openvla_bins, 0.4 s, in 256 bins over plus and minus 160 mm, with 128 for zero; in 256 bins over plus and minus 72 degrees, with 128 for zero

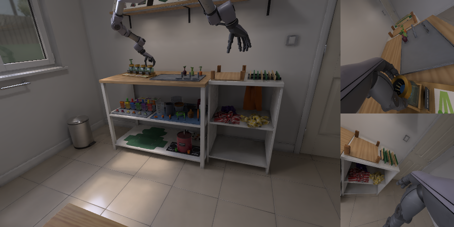R 375 -363 1049, 6 93 37, 85 -24 48, 96, tips 15 -12 123, 26 105 124, 5 106 125, -16 106 122, -40 102 103. L -211 -503 1914, 6 92 38, -100 7 -2, 51, tips 15 -12 124, 23 -79 126, 5 -77 125, -12 -42 57, -28 -39 51. Base. Camera 1206, -6 -93 -37

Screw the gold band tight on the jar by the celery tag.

128 128 128 128 128 128 255 128 128 128 128 128 128 128 128 128 128 128 128 128 128 128 129 128 128 132 189 152 98 128 128 128 128 128 128 128 128 128 128 127 127 128 127 128 128 128 128
